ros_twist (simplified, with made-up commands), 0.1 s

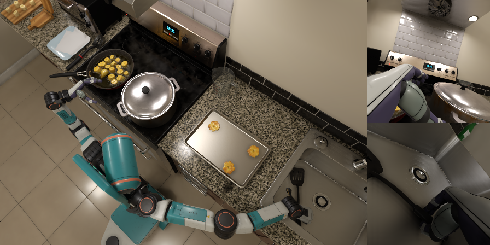R 540 -783 755, -10 -5 -99, 51 -86 -1, 22, tips 15 29 122, 24 64 123, 7 68 123, -9 31 78, -18 32 70. L 320 383 1101, 50 -75 -43, -85 -34 -39, 93, tips 15 10 122, 21 -103 119, 4 -105 123, -13 -106 119, -28 -102 98. Camera 183 -440 2108, 26 32 -91, 64 -76 -8

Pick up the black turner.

right_twist: {linear: {x: 0.000, y: 0.000, z: 0.000}, angular: {x: 0.00, y: 0.00, z: 0.00}}
right_gripper: {position: 0.018}
right_thumb: {thumb_x: -0.001, thumb_y: 0.028, thumb_z: 0.001}
right_index: {index_x: 0.000, index_y: 0.000, index_z: 0.000}
right_middle: {middle_x: 0.000, middle_y: 0.000, middle_z: 0.000}
right_ring: {ring_x: 0.000, ring_y: 0.000, ring_z: 0.000}
right_little: {little_x: 0.000, little_y: 0.000, little_z: 0.000}
left_twist: {linear: {x: 0.000, y: 0.000, z: 0.000}, angular: {x: 0.00, y: 0.00, z: 0.00}}
left_gripper: {position: 0.093}
left_thumb: {thumb_x: 0.000, thumb_y: 0.000, thumb_z: 0.000}
left_index: {index_x: 0.000, index_y: 0.000, index_z: 0.000}
left_middle: {middle_x: 0.000, middle_y: 0.000, middle_z: 0.000}
left_ring: {ring_x: 0.000, ring_y: 0.000, ring_z: 0.000}
left_little: {little_x: 0.000, little_y: 0.000, little_z: 0.000}
